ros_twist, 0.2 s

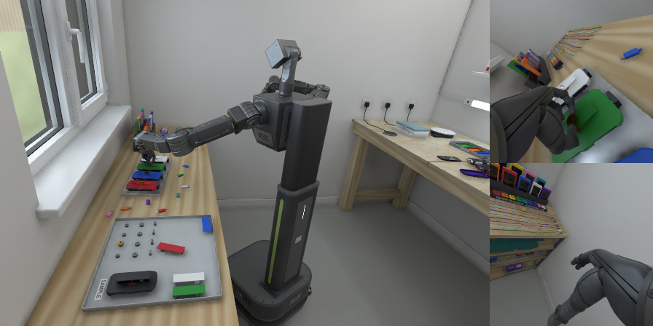R 481 -266 1083, 0 -1 -100, 100 0 0, 81, tips 13 -11 103, 20 90 104, 5 89 105, -8 34 55, -18 33 50. L 517 464 844, 1 0 -100, -84 55 0, 6, tips 9 -26 91, 22 -51 92, 6 -38 60, -8 -34 55, -18 -33 49. Base. Camera -818 1040 1525, 66 -62 -42, -66 -75 8

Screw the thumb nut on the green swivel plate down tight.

right_twist: {linear: {x: 0.000, y: 0.000, z: 0.000}, angular: {x: 0.00, y: 0.00, z: 0.00}}
right_gripper: {position: 0.080}
right_thumb: {thumb_x: 0.000, thumb_y: 0.000, thumb_z: 0.000}
right_index: {index_x: 0.000, index_y: 0.000, index_z: 0.000}
right_middle: {middle_x: 0.000, middle_y: 0.000, middle_z: 0.000}
right_ring: {ring_x: 0.000, ring_y: 0.000, ring_z: 0.000}
right_little: {little_x: 0.000, little_y: 0.000, little_z: 0.000}
left_twist: {linear: {x: 0.000, y: 0.000, z: 0.000}, angular: {x: 0.00, y: 0.00, z: 0.00}}
left_gripper: {position: 0.000}
left_thumb: {thumb_x: -0.009, thumb_y: 0.013, thumb_z: 0.004}
left_index: {index_x: 0.013, index_y: -0.011, index_z: 0.006}
left_middle: {middle_x: 0.000, middle_y: 0.000, middle_z: 0.000}
left_ring: {ring_x: 0.000, ring_y: 0.000, ring_z: 0.000}
left_little: {little_x: 0.000, little_y: 0.000, little_z: 0.000}
cmd_vel: {linear: {x: 0.000, y: 0.000}, angular: {z: 0.00}}
